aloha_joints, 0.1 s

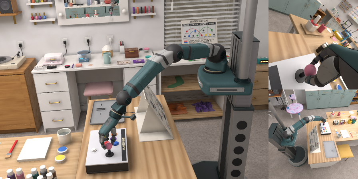R joints -41 72 50 21 0, 629 518 116, 0 0 -100, 75 66 0, 16, tips 11 26 125, 18 69 125, 6 44 70. Torso joints 726. Base. Camera 364 1611 899, 11 -91 -41, -99 -9 -5
[-0.719, 1.253, 0.876, 0.363, -0.003, 0.16, 0.011, 0.026, 0.125, 0.018, 0.069, 0.125, 0.006, 0.044, 0.070, 0.726, 0.000, 0.000, 0.000]

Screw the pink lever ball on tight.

[-0.718, 1.253, 0.875, 0.365, -0.003, 0.01, 0.018, 0.030, 0.123, 0.015, 0.067, 0.124, 0.006, 0.044, 0.071, 0.726, 0.000, 0.000, 0.000]
